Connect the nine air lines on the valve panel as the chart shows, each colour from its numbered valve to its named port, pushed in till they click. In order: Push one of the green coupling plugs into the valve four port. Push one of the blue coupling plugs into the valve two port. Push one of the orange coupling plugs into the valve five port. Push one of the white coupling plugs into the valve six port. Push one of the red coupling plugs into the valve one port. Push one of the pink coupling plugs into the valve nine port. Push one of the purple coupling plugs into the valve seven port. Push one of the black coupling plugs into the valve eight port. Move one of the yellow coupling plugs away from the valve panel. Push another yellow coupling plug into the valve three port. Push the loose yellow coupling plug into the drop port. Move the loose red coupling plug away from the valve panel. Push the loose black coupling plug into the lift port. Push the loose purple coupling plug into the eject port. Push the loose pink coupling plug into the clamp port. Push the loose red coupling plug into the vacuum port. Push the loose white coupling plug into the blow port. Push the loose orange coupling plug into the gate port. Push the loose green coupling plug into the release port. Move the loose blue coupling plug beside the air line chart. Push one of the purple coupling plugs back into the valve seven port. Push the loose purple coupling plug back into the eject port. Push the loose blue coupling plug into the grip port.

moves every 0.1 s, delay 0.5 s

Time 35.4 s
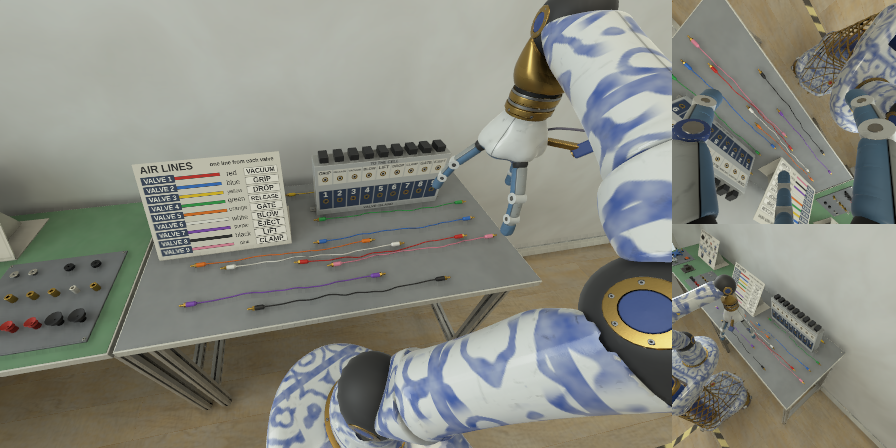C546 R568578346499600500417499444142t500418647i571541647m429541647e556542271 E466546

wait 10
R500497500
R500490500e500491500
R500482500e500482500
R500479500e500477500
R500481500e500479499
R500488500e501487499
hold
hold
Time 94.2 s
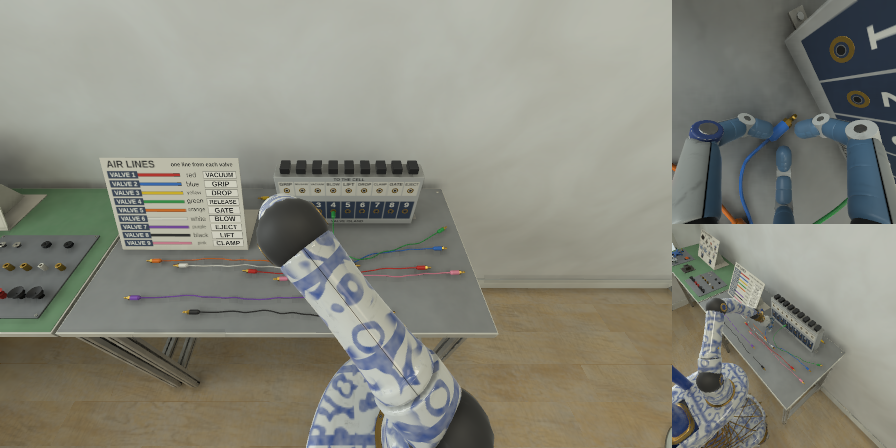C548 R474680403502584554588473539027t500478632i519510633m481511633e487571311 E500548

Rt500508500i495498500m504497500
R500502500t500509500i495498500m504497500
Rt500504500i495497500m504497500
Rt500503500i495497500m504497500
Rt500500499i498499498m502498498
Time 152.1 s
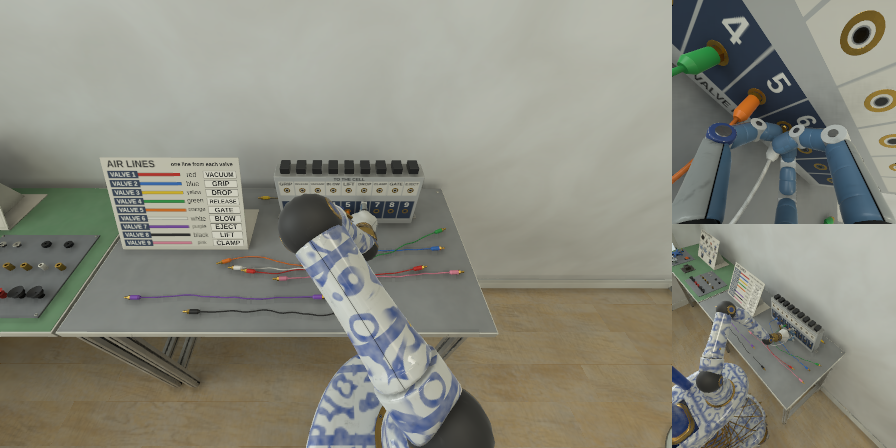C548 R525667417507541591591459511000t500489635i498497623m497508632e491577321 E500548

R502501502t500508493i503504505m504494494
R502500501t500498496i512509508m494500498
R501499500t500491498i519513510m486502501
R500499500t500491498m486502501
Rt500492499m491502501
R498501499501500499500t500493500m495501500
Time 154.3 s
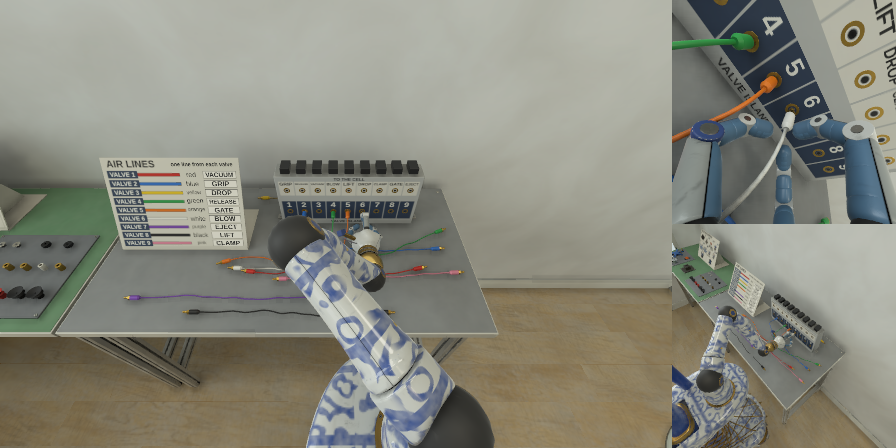C548 R525670408500520598587451510024t500479633i517510633m483510633e485590322 E500548

Rt500504500i495498500m504497500
Rt500504500i495498500m505497500
Rt500504500i495498500m505498500
Rt500505500i495497500m505498500
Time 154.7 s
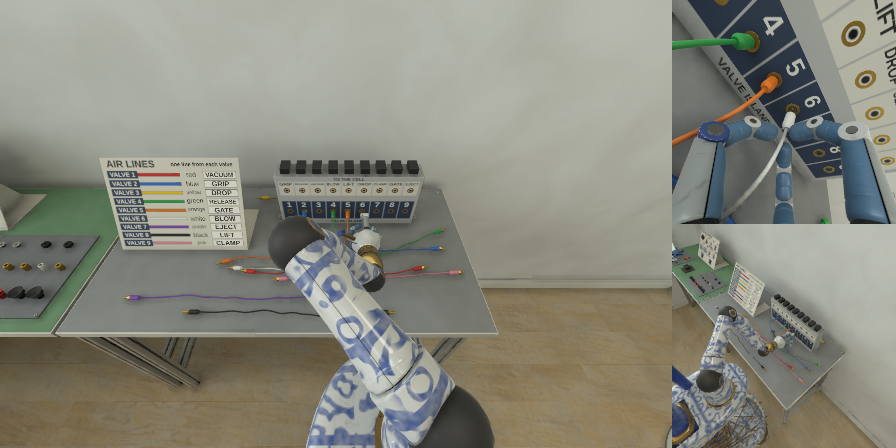C548 R525670408500520598587451510014t500485632i513507633m487508633e485590322 E500548

Ri495497499m501500499
Rt500501499i494496499
Rt500506495i492495493m509495493
Rt500515488i482489481m520488482
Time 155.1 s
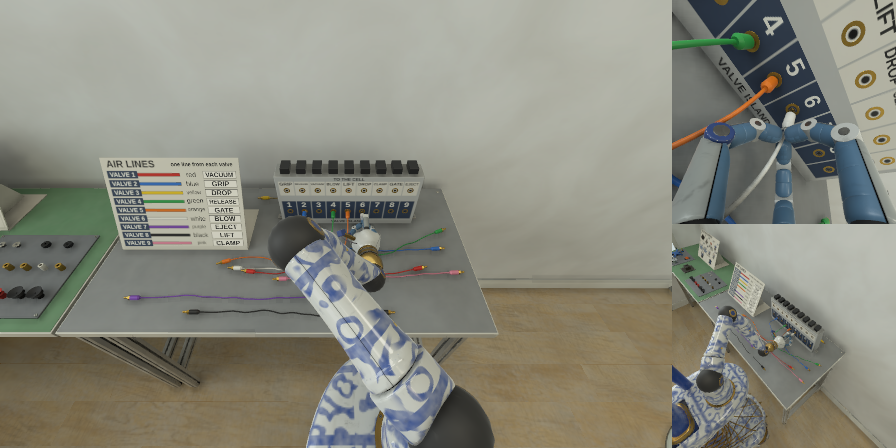C548 R525670408500520598587451510003t500490633i508504633m491505633e485590322 E500548

Rt500522481i475485468m528484469
Rt500523479i473484465m529483466
Rm529484467
hold
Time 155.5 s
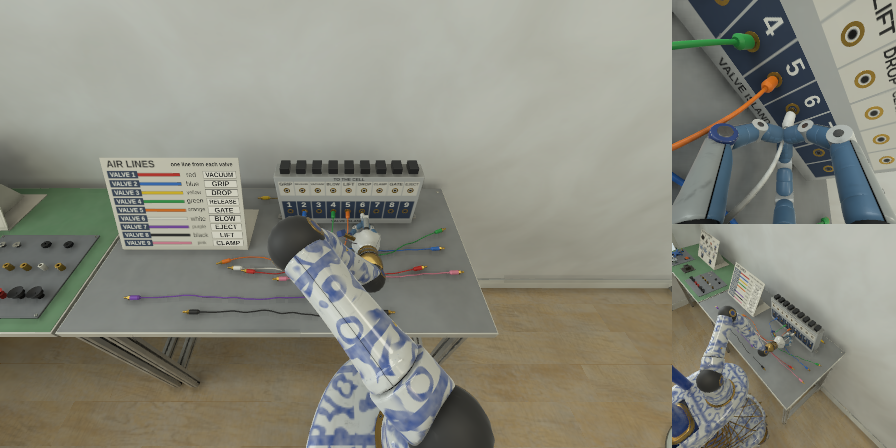C548 R525670408500520598587451510001t500491634i505504635m491506634e485590322 E500548

hold
R500500503
R500499506
R500499508
R500499510
R500499510
R500498512
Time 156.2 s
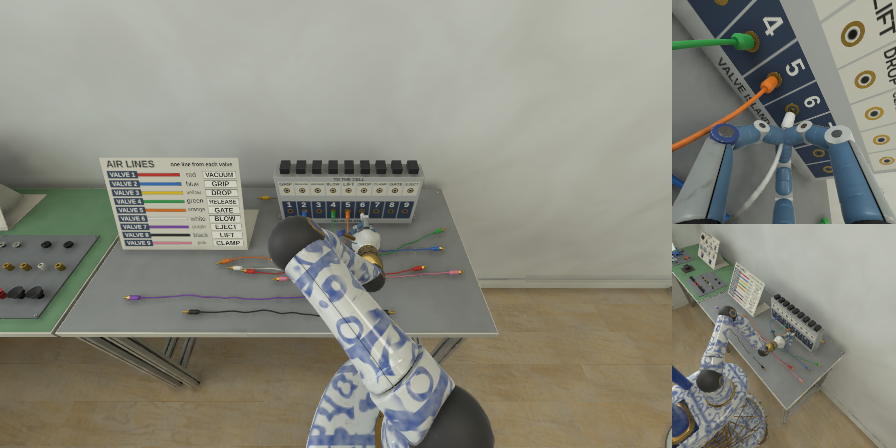C548 R525669408500520598587451510000t500493632i504503633m493504632e485590322 E500548

R500498514
R500498515e501503502
R500499516
R499499517
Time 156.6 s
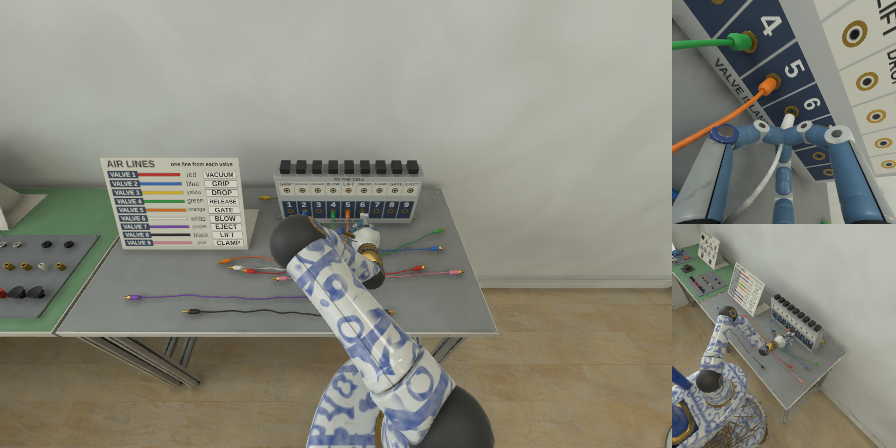C548 R525669410500521598587451510000t500493632i504503633m493504632e485590323 E500548

Rt500522481i473484467
Rm529484469
hold
hold
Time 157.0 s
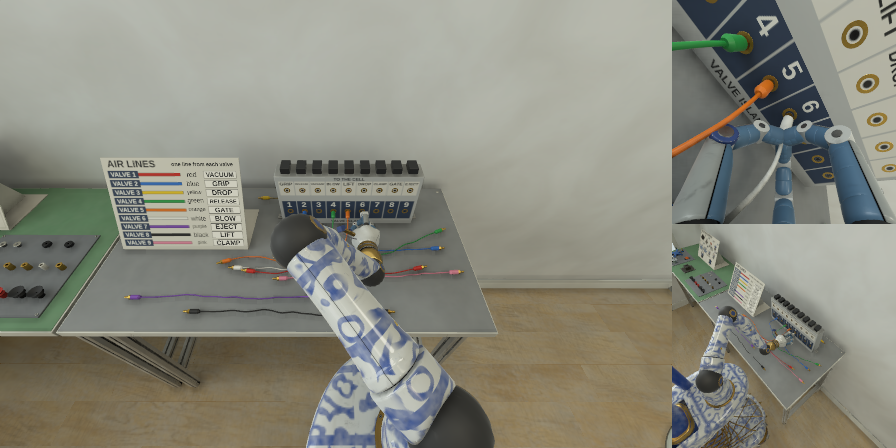C548 R525669412500521598587451510000t500493632i504503632m493504632e486590324 E500548

R500500507t500521481i474484467m528484469
R500500502t500514487i481488478m521488479
R500500500t500499497i499499494m504498494
R500500498t500488501i513507500m491506501
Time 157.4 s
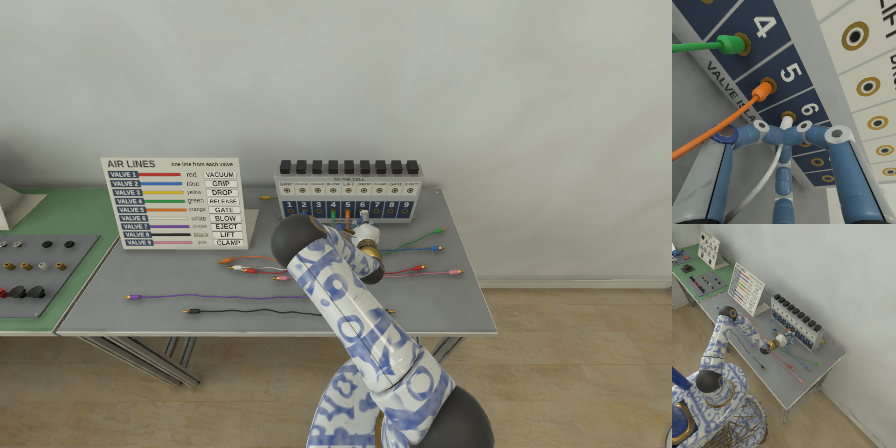C547 R525668413500521598587451510000t500493632i504503632m493504632e486590324 E500548

R500500498t500486502i516509501m488508502
R500498495t500485504i515509503m488509503
R500489489t500494501i507504501m494504501
R499480482t500499500i501501500m499501500e495480486
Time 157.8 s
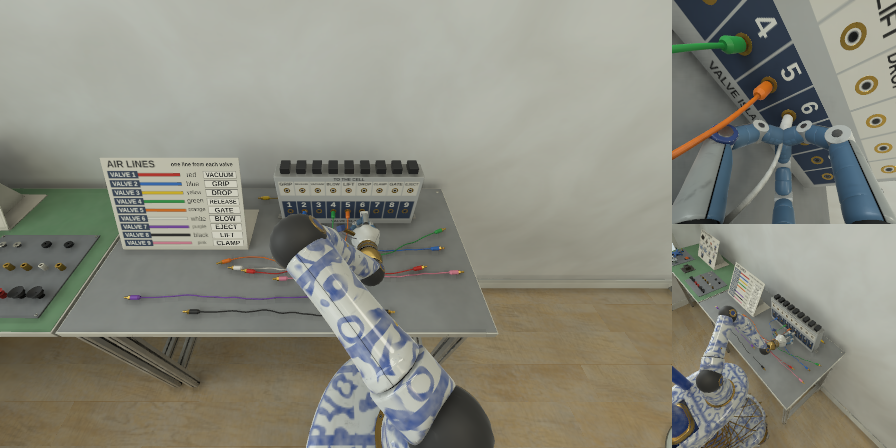C548 R525668411500521598587451510000t500492631i504502632m492503632e486590323 E500548

R495473472498499498500e493471477
R488472463496496496500t500501500e494463470
R474479463492491493500t500501500e495459464
R460489468487486489500e498460460
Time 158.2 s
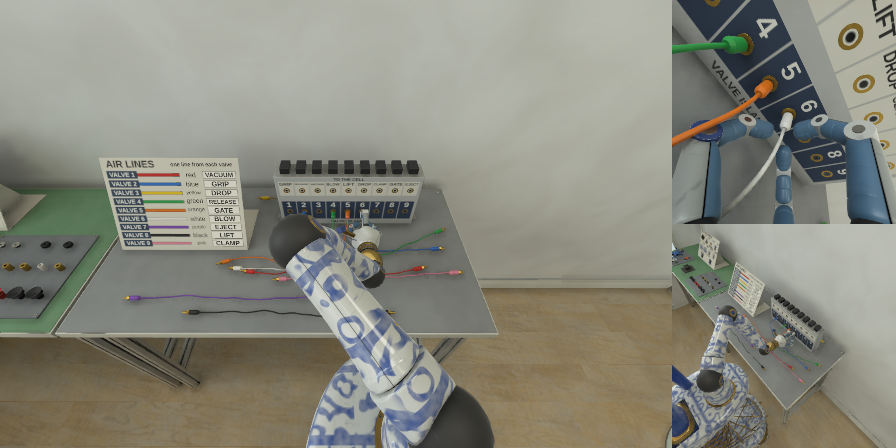C548 R525668409500521598587451510028t500478633i519511632m481511633e485589322 E500548

R451498474484481487500e504461463
R448502478482478487500e512462468
R449503482481477488500e520464476
R450502483481476489500e527466483
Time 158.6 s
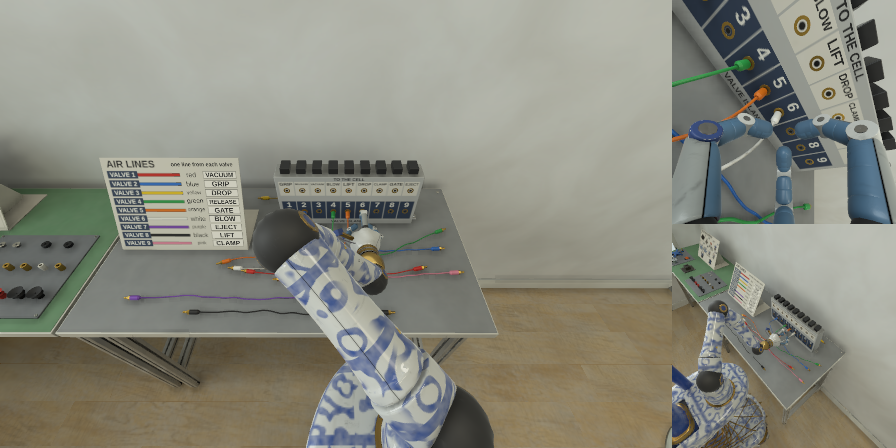C548 R521658397497525597584448516028t500478633i519511632m481511633e483578313 E500548

R451501483482475490500e532470492
R452502483483474492500e534476501
R451502484484472493500e533483509
R451502485485471494500e528491514
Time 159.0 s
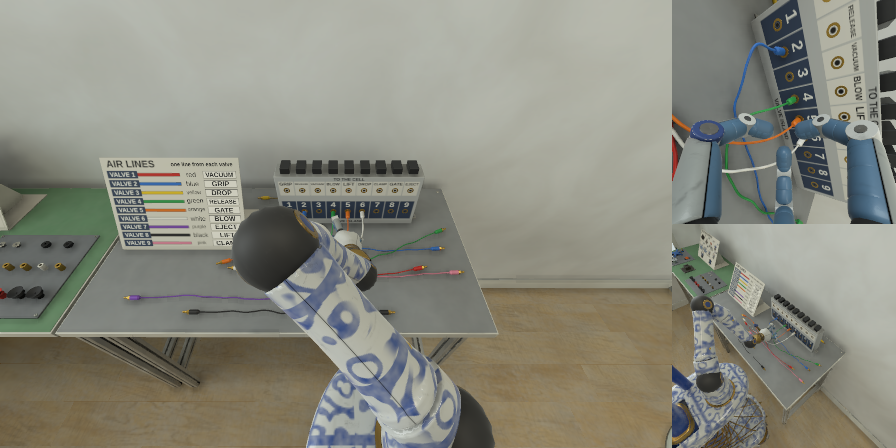C548 R501658386479548585566442549027t500479633i518511632m481511633e484562298 E500548

R451502485487471495500e516499517
R450505485488471495500e501508517
R451510484490471496500e487517516
R456514485491474497500
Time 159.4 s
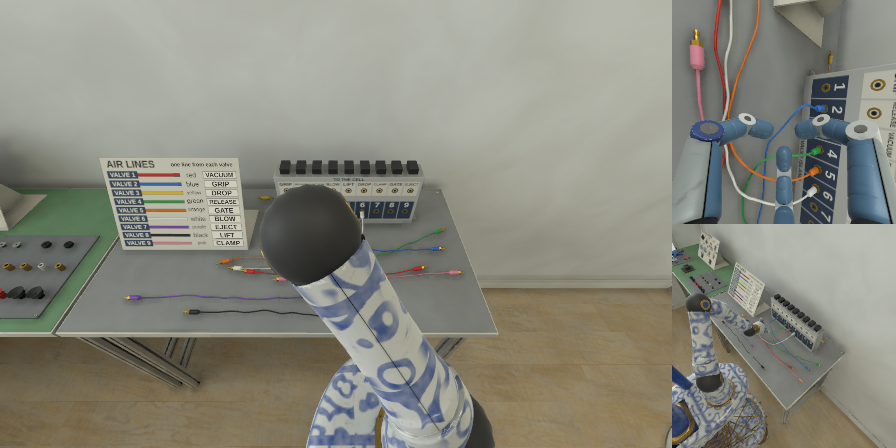C548 R479660378461570560535451580027t500479633i518511632m481511633e495550294 E500548

R468517489494481499500
R483518494496490500500
R494512498498496501500
hold
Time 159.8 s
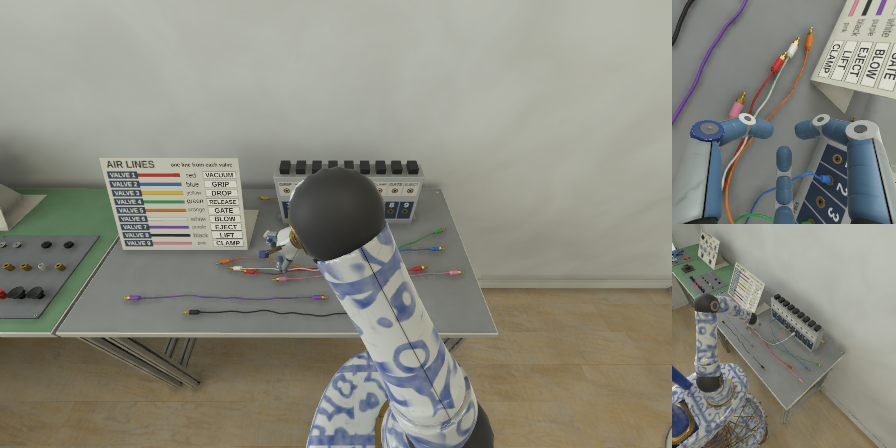C548 R458662371449581528496465594027t500479633i518511632m481511633e501549299 E500548

hold
hold
hold
R490504502501499500500
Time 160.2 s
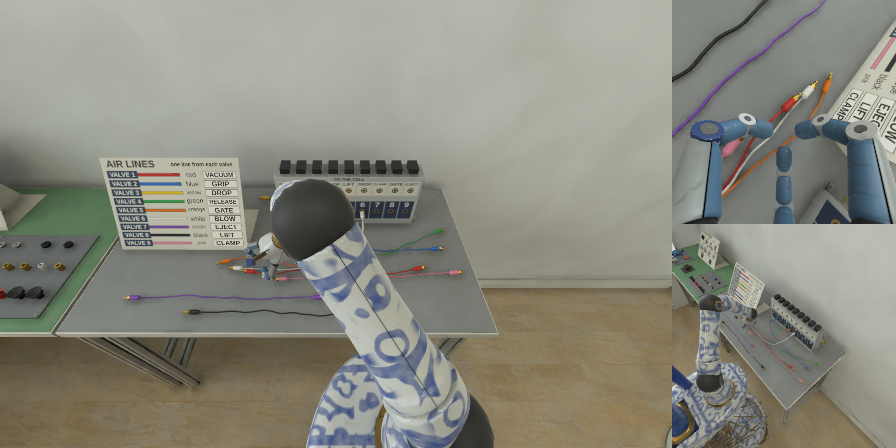C548 R447669366447584509473473592027t500479633i518511632m481511633e494557305 E500548

R481508503
R476511504500499500500
R475512505500499500500
R476513505500499500500
R478515504500499500500
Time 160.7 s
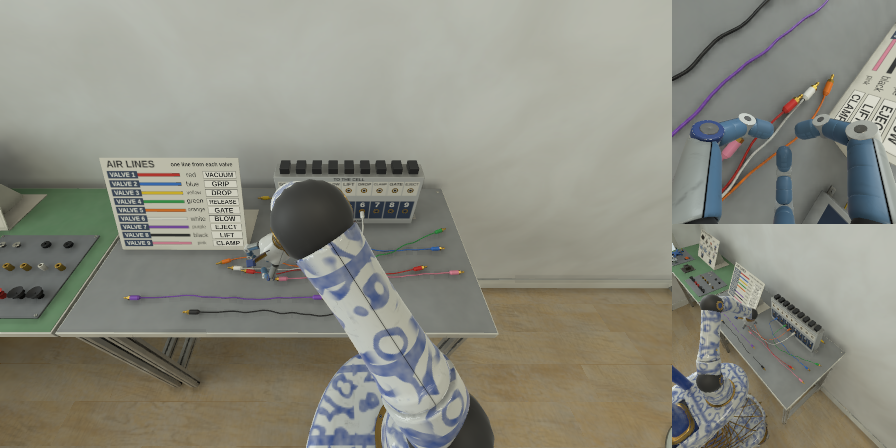C548 R447670366446584509473473592027t500479633i518511632m481511633e494558306 E500548

R486516503
R494516501
R499511496
R499504491501500500500
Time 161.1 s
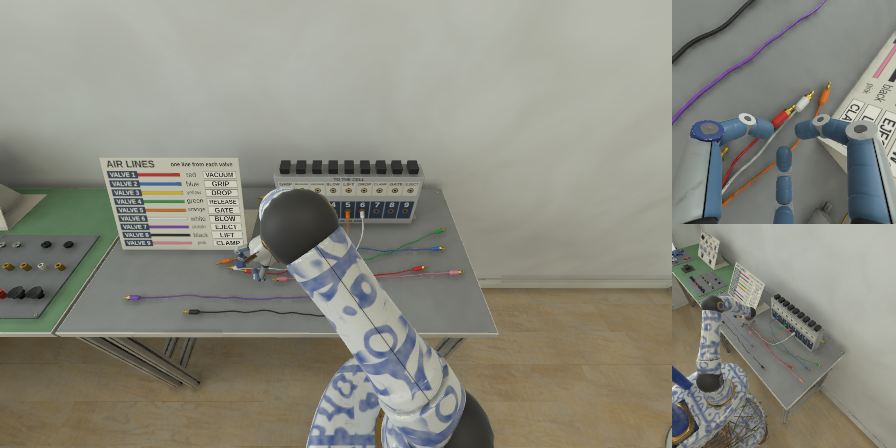C548 R438674368446584508471473592027t500479633i518511632m481511633e489564308 E500548

R499500488
R499499487
R499499488
R499500488
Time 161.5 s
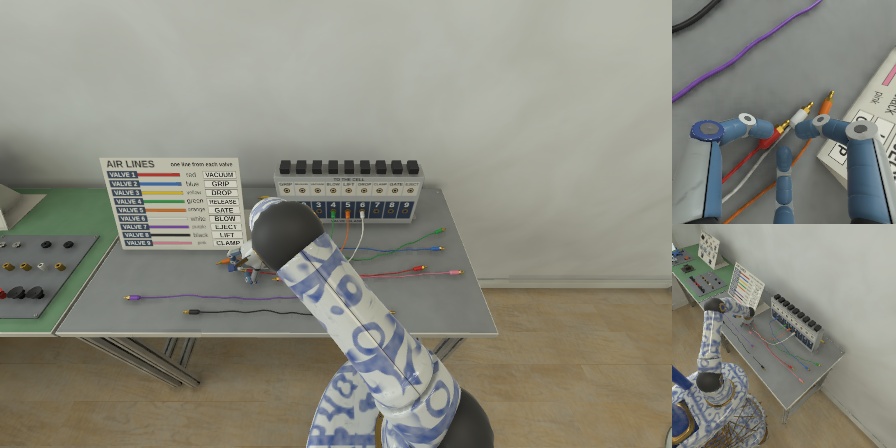C548 R431680369446584507470473592027t500479633i518511632m481511633e485571310 E500548

R498500488
R498500489
R499500493
R501499498
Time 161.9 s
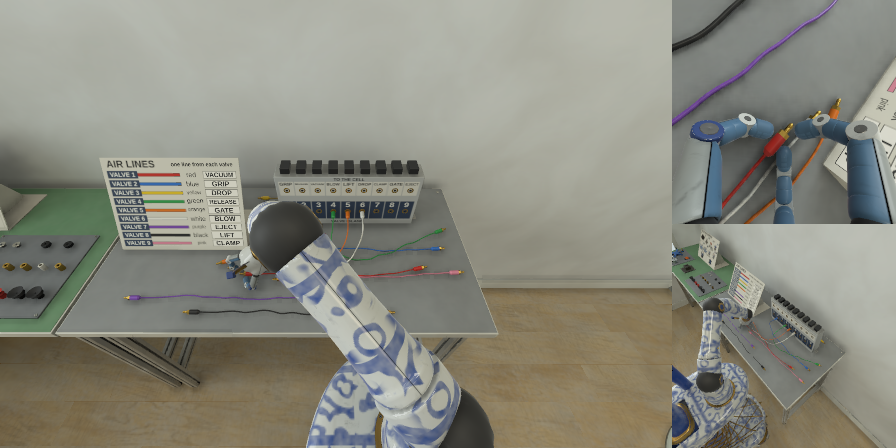C548 R431682365446584508470472591027t500479633i518511632m481511633e485569308 E500548

R505496504
R509492506
R514486504
R516483500
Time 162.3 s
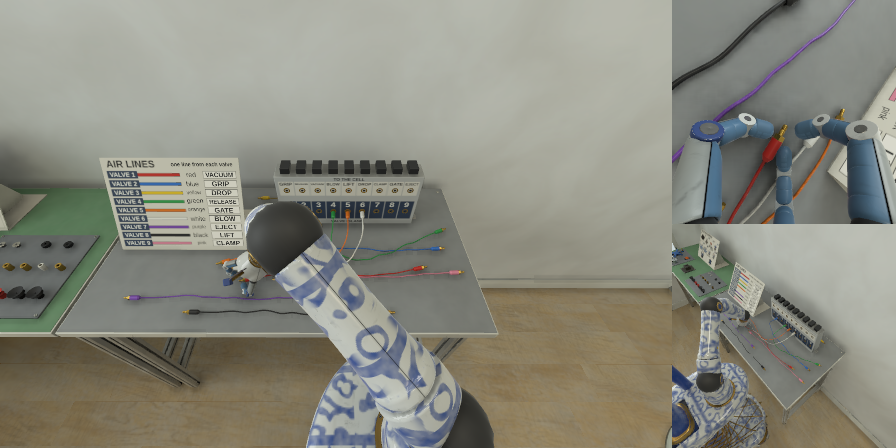C548 R430682360446584508470472591027t500479633i518511632m481511633e485567306 E500548

R512489499
R504496499
hold
hold
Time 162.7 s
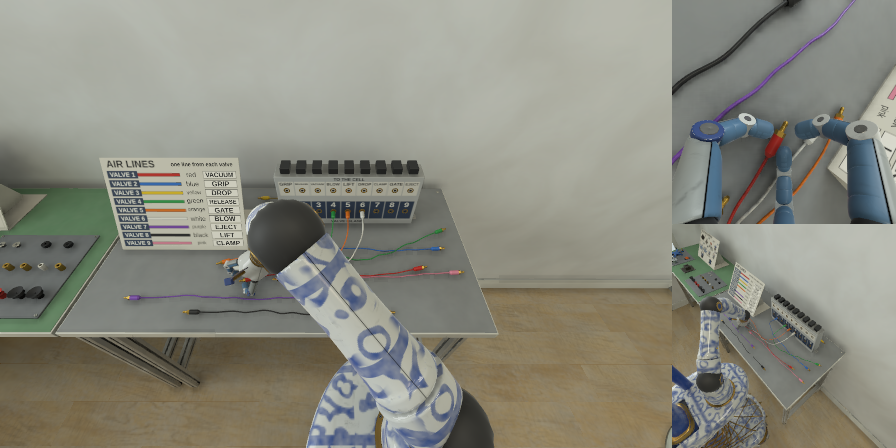C548 R432680361446584508470472591027t500479633i518511632m481511633e486566306 E500548

hold
hold
R496508502499499501500t500499500i501500500m499501500
R492516503499498501500
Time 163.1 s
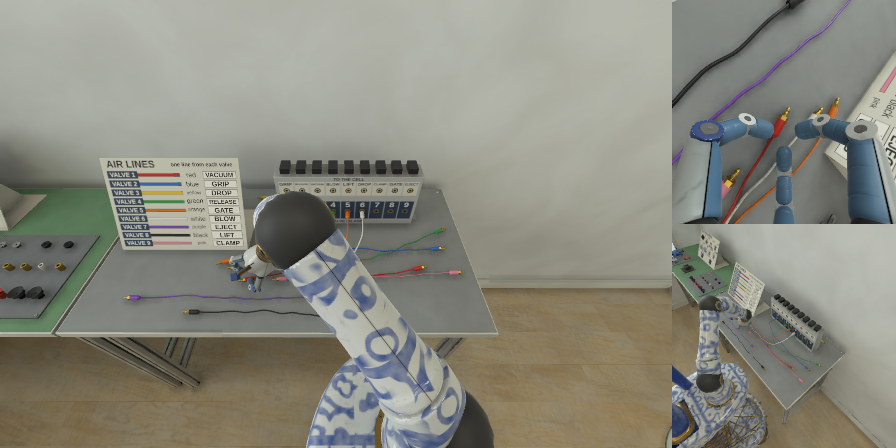C548 R436676361446584508470472591027t500479633i518511632m481511633e489562305 E500548

R493520503t500499500
R496516501
R499509500
hold
hold
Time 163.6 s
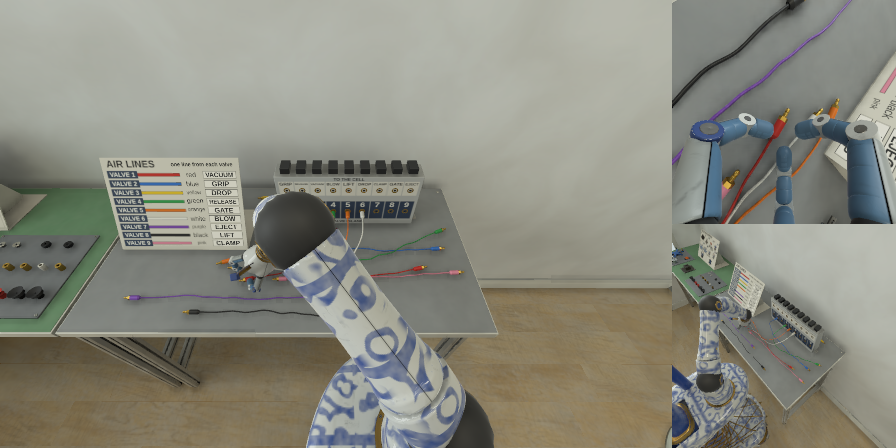C548 R436677361446584507470473591027t500478633i518511632m481511633e489563306 E500548

Rm499499500
R499500500
R496498501m499499501
R493495501m499499501
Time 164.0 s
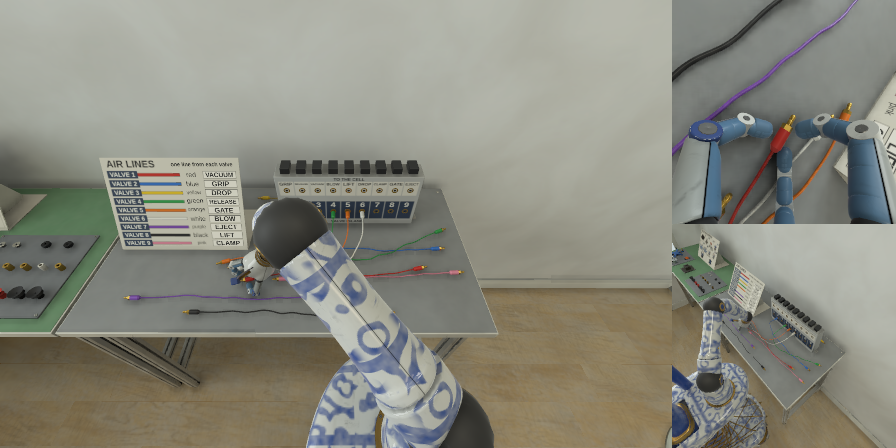C548 R434683362446584506469473591029t500478633i519511632m481512632e486568309 E500548

R494496498
R499498493
R503499491
R503499490
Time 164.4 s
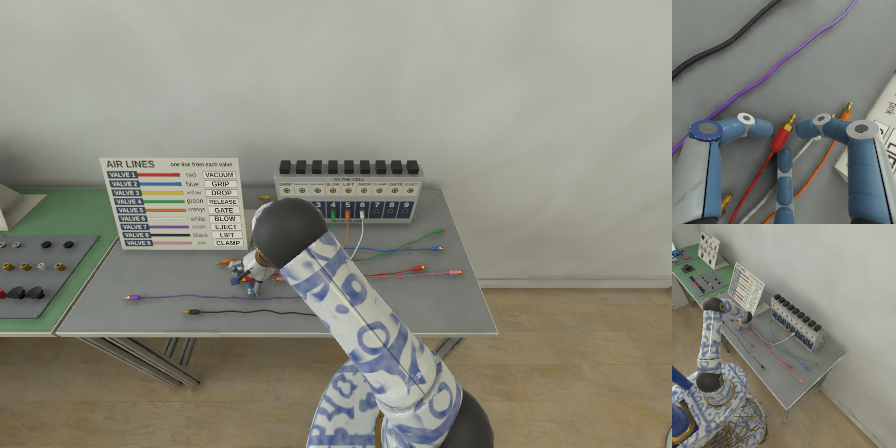C548 R434683362446584507469473591029t500478633i519511632m481512632e486568309 E500548

R502500490
R502500490
hold
R502499499
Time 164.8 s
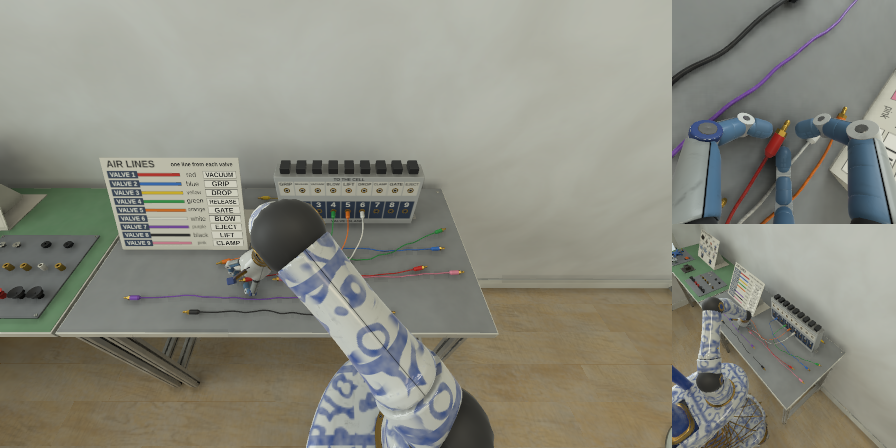C548 R432682361446584506469473591029t500478633i519511632m480511633e486568308 E500548

R503496505
R506492509
R512487509
R515484506
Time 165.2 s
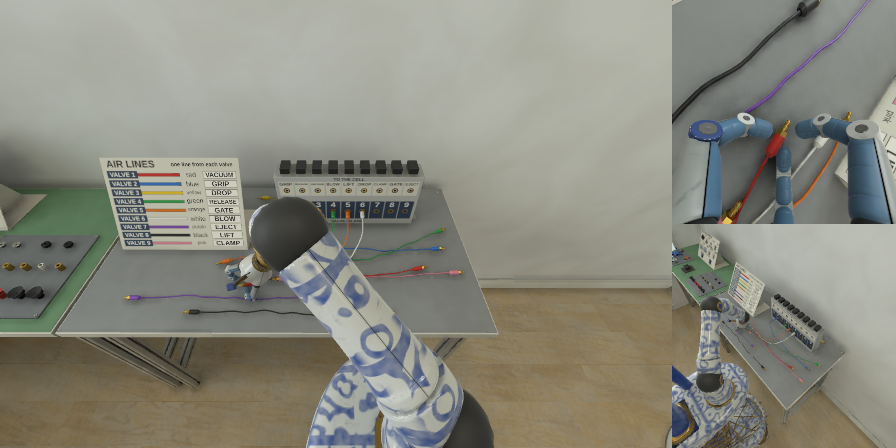C548 R433682357446584506469473591029t500478633i519511632m480511633e487565306 E500548

R511488502
R504496500
hold
hold
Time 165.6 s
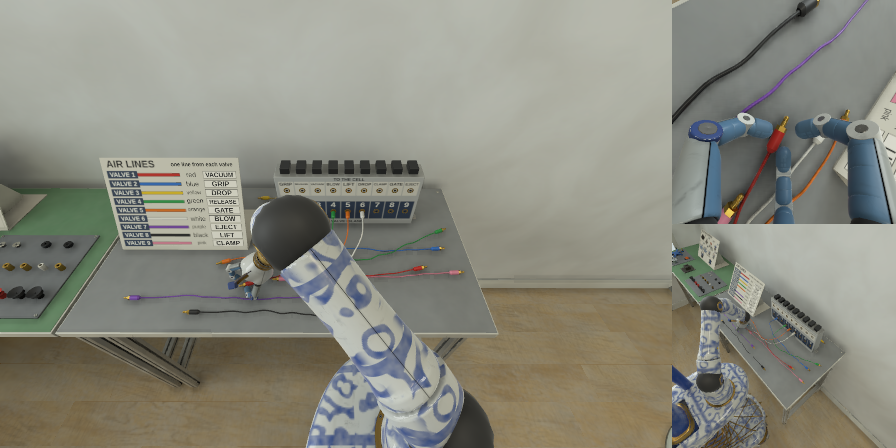C548 R434680358446584506469473591029t500478633i519511632m480511633e488565306 E500548

R498501500500494500500m501500500
R496504499500487500500
R494508499500484500500
R494512499500484500500
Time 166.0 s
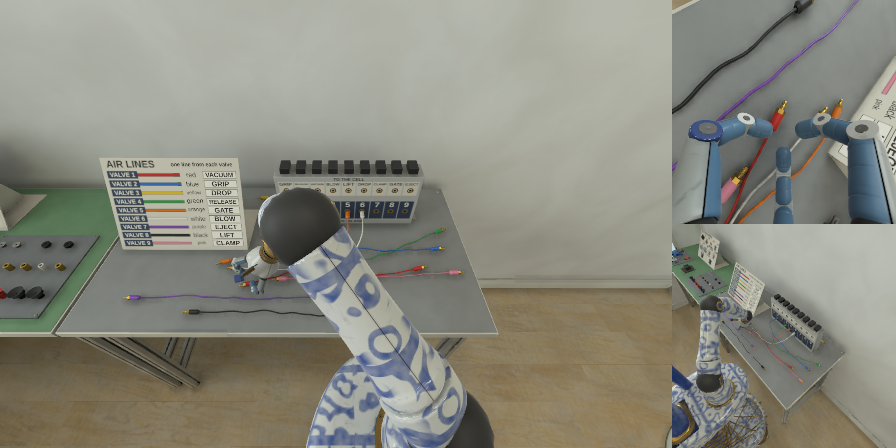C548 R438676359446584506469473591029t500478633i519511632m480511633e491561306 E500548

R495515499500490500500
R496516500500496500500
R498510500
R500504500
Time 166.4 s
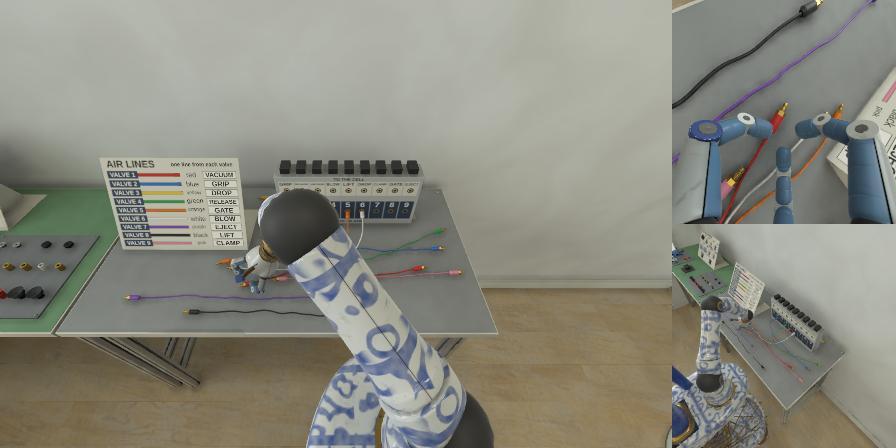C548 R437677359445584502461473588029t500478633i519511632m480511633e490563307 E500548

hold
hold
R500501499t500505500i495497500m504497500
R500501498t500510500i491495500m508494500
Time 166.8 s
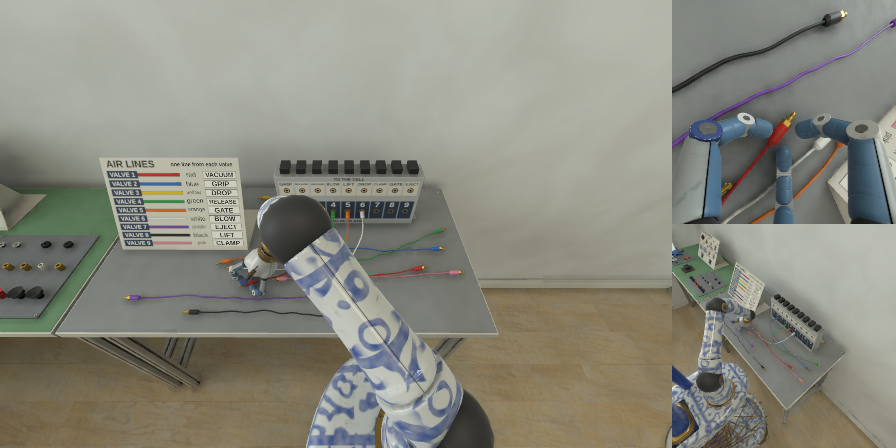C548 R435683359446584493448473581029t500478633i519511632m481511633e488570311 E500548

Rt500502499i497499499m503497498
R499501500t500504497i494497496m506496496
Rt500506496i492495494m508495494
Rt500504499i495497498m505497498
Ri499499501m503497499
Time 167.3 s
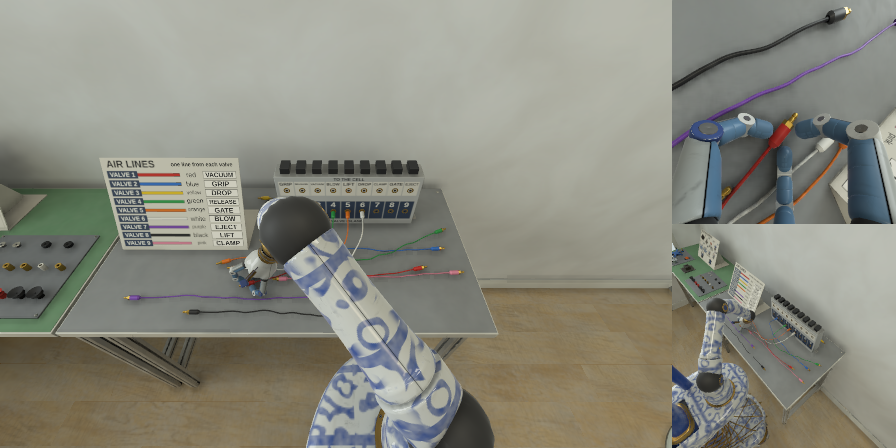C548 R435683359446584493448473581026t500479633i518511632m482511633e487570312 E500548

Rt500503498m504496497
hold
Rt500504498i500500501m505495496
R501499500t500506496i498499499m507494494
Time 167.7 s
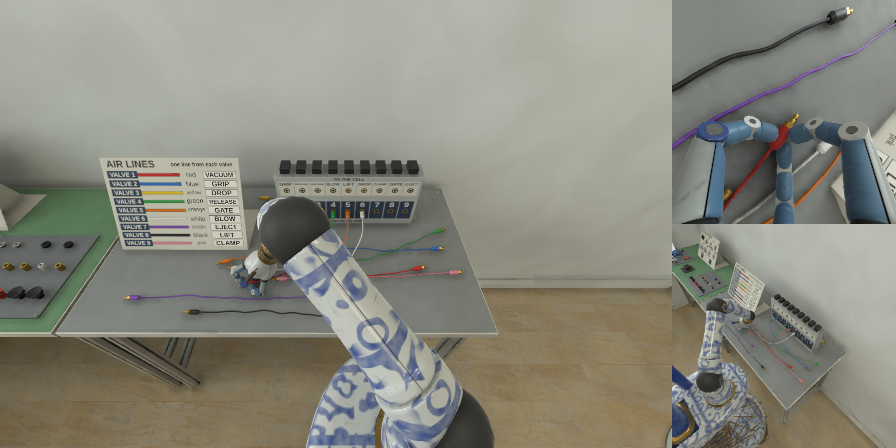C548 R435684358446584493448473581012t500484631i511506629m488508631e487570312 E500548

R506489500t500508494i495497497m510492491
R513477502500501500500t500507495i496498498m509493492
R519469506500509498500t500505496i499500500m507494494
R521469511501518496500t500506496i500500501m507493493
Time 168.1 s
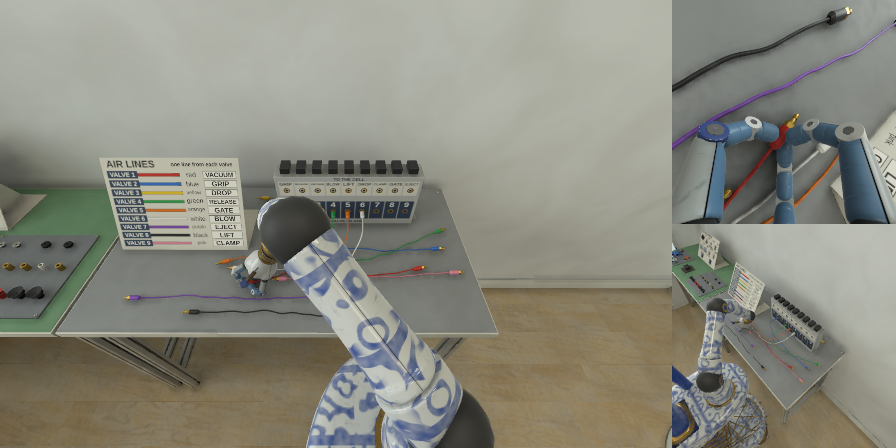C548 R435684358446584493448473581011t500485632i509505629m488508631e487570312 E500548

R518476513501523495500t500507495i499500500m509492492
R514484514501525495500t500508494i498499500m510491491
R511489514502526496500i497499500
R510490513503526497500m510490491
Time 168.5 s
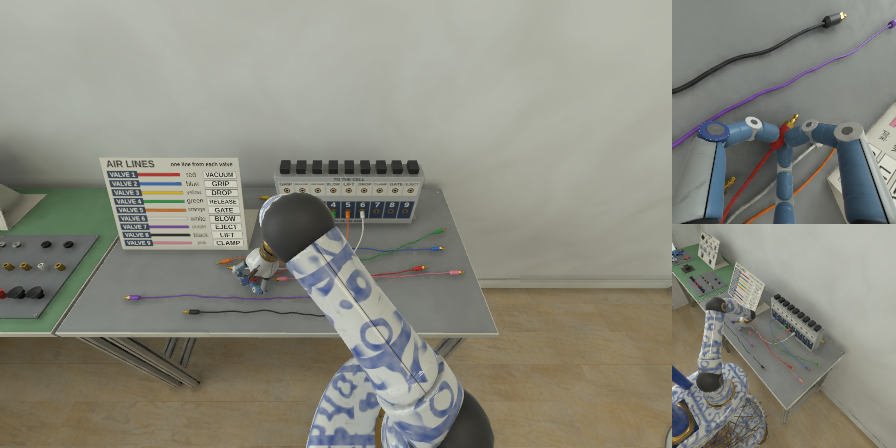C548 R438679359446584494448473581009t500485631i508505628m488508631e490567310 E500548

R511490512504526498500t500509494m510490490
R510491513505526499500
R511493513506526500500
R510494513506526500500
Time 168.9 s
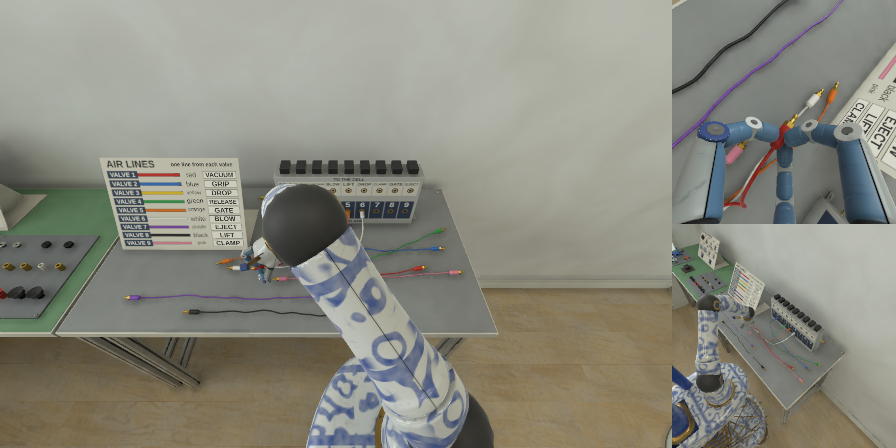C548 R445669364451587510473474593009t500485631i508505628m488508631e492557302 E500548

R510496513507526501500
R509498513508525503500i499499501e491503490
R510501512508524504500e480510484
R511502512508524504500
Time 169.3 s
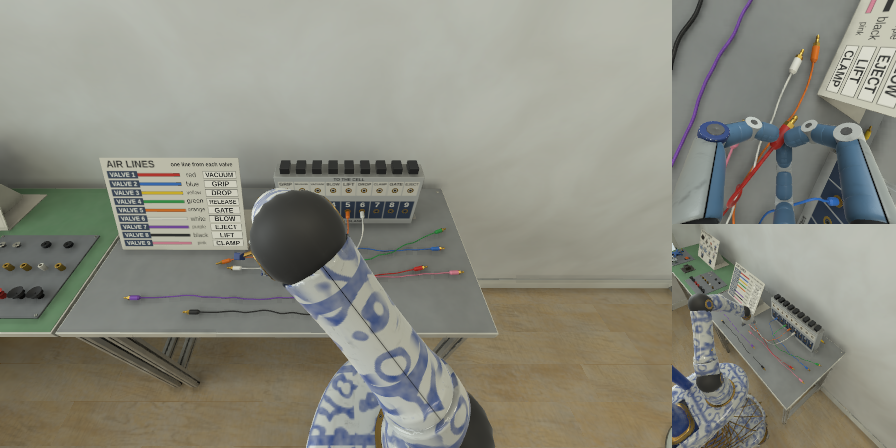C548 R450665370461587531509470595009t500485632i507505628m488507631e491554295 E500548

R510501513509524505500
R509501515510524507500
R509502519511523508500t500509493m511489489e464538478
R509506525511522508500e469540489
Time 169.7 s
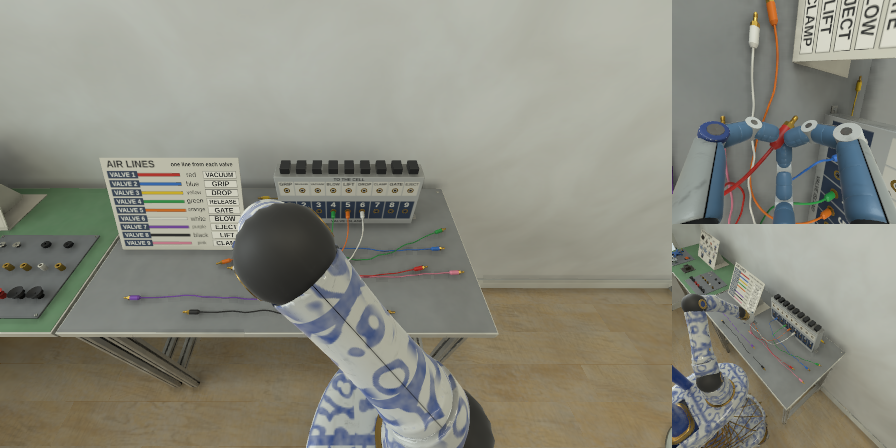C548 R455663376474582551543463582009t500485632i507505628m488507631e489553290 E500548

R507512534509516506500e477539508
R504516542506510504500i500500502e487535525
R502514540e496525531
R501508532
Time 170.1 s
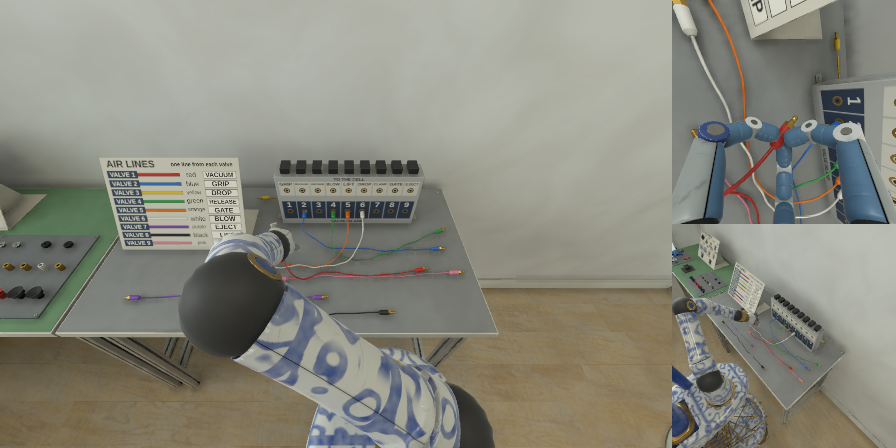C548 R460663382488574566571460558009t500485632i507505628m488507631e475563280 E500548

R500503518
hold
Ri503501504m510490490
Rt500507494i504502504m508491491
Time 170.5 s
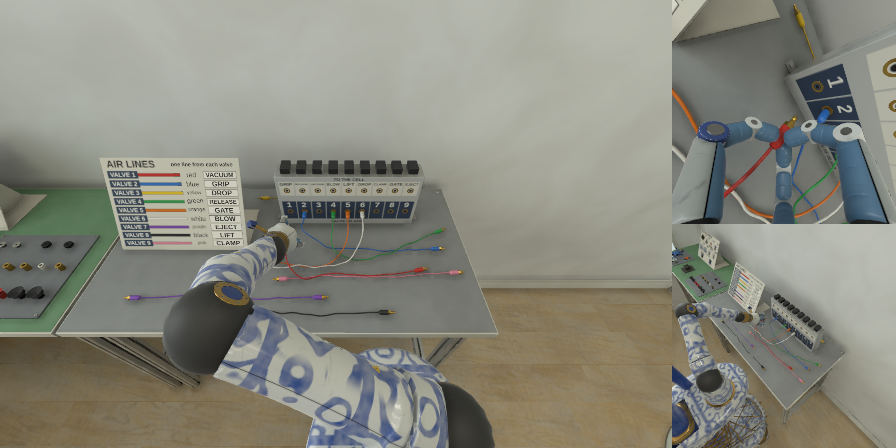C548 R463667396499565576586462534009t500485632i507505628m488507631e467577283 E500548

hold
Rm508491492
Rt500507495
Ri499499499
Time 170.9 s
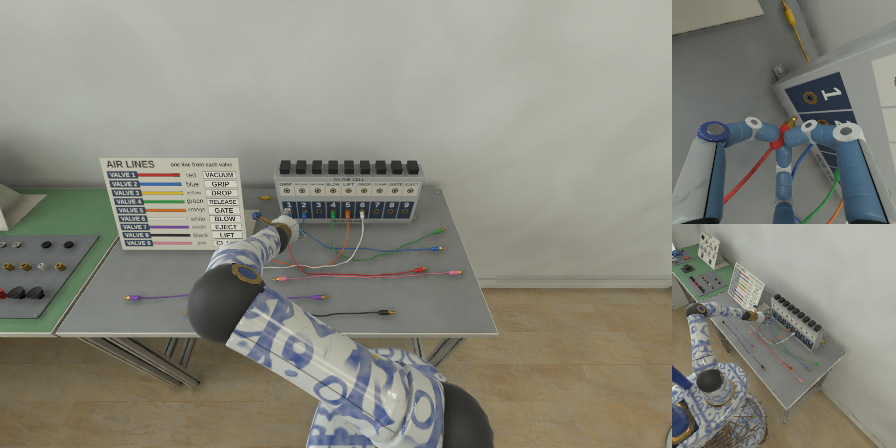C548 R463670404500564576586462533009t500485632i507505629m488507631e468581291 E500548

hold
hold
R498499508500503500500
R496498516500506500500
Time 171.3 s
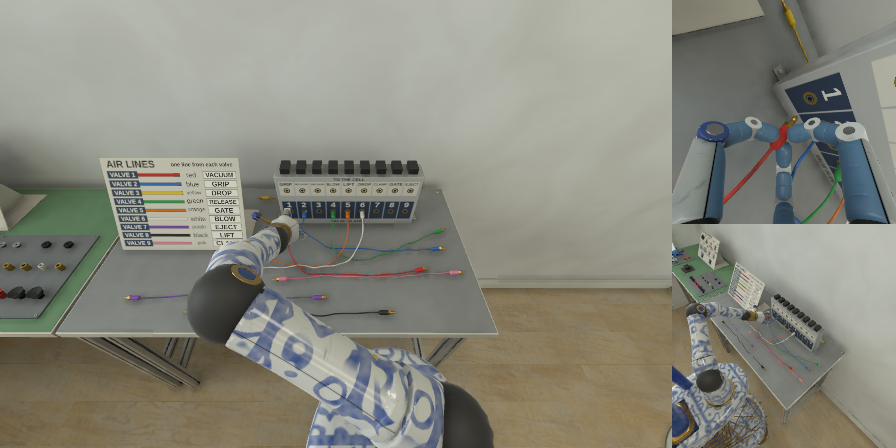C548 R463670404499564577586462533012t500485631i511507632m488507631e467581291 E500548

R497498520500506500500
R498499518500504501500t500507497i493496495m509495495
R500499515i492495494m510495494
R501499513501500500500t500509496i491495494m512494493
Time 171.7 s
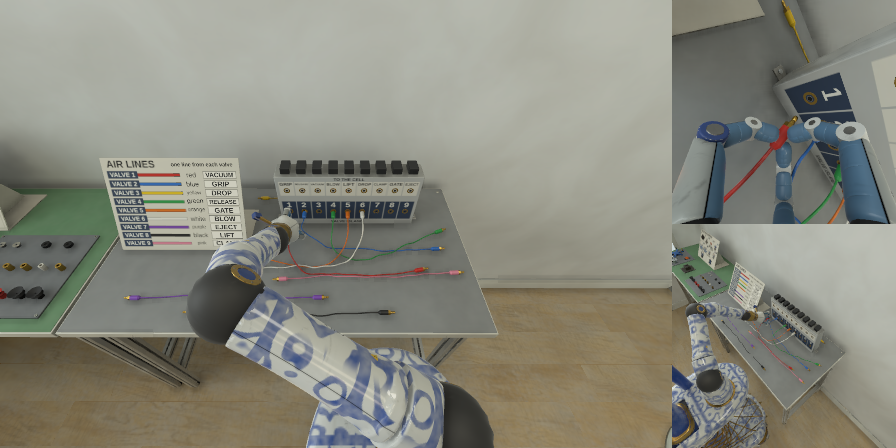C548 R463670404499564577586462533012t500485631i511506631m488507631e467581291 E500548

R501498510503499500500t500510494i493496495m514493491
R501497508504499500500
R501496507t500511493i495497498m515493490
R502496508i496498499
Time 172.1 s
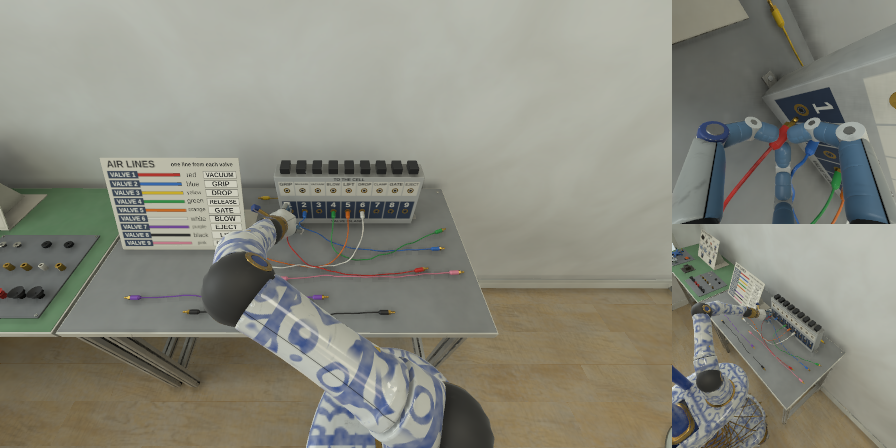C548 R462669411505564576589462526011t500485631i510506631m487506631e470582298 E500548

hold
hold
Rt500511493i499499501m515494490
Rt500510494i500500502m515495491
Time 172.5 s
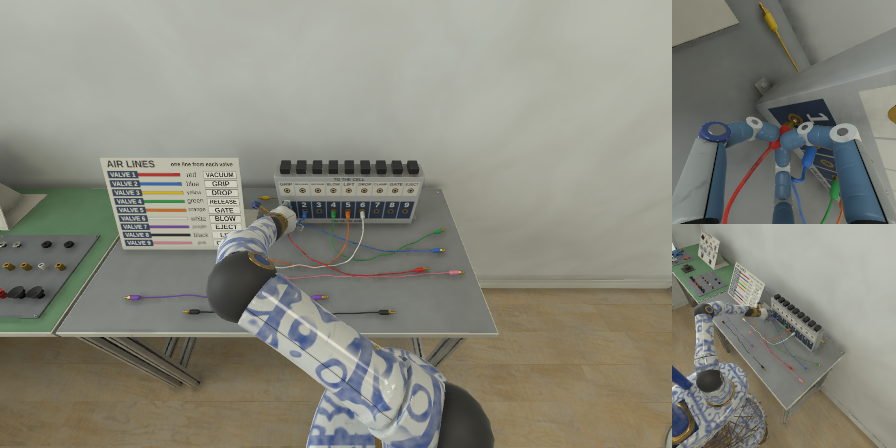C548 R462669415505562578589462524006t500486633i504502625m487506632e469585299 E500548

R503499505501500499500t500511493i498499501m516494490
R504499505506500499500t500513491i496498499m518493487
R505498505510500500500t500514491m519492487
R505496506510500500500i496498499
R505495507508500500500
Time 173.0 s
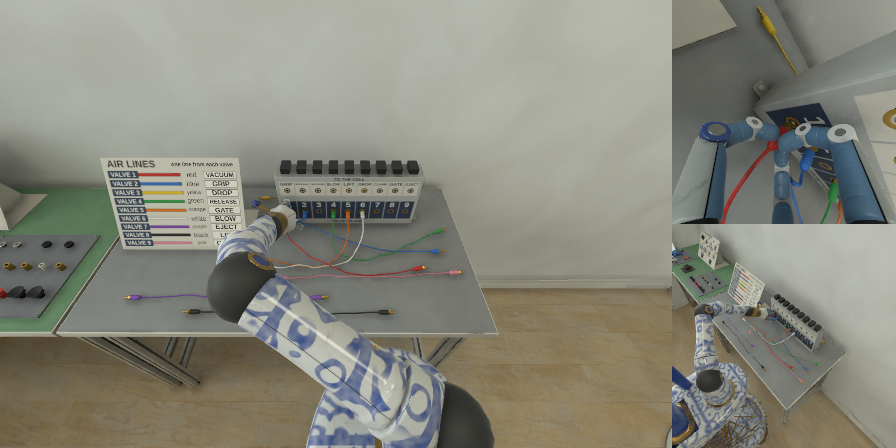C548 R461668416505562579589462525005t500486633i502501624m486505633e469585299 E500548

R504496508505500499500
R504497508
hold
hold
